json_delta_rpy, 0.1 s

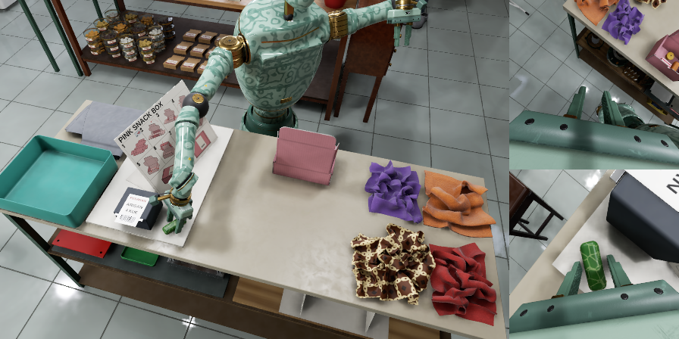R 600 -664 829, 8 -34 -94, -97 -23 0, 47. L 372 370 1124, 46 -12 -88, -26 -97 0, 30. Base. Camera 1287 -666 1927, -57 25 -78, 41 91 0

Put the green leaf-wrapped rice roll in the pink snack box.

{"right": {"position": {"x": -0.4, "y": 0.5, "z": 0.3}, "grip": 0.40}}
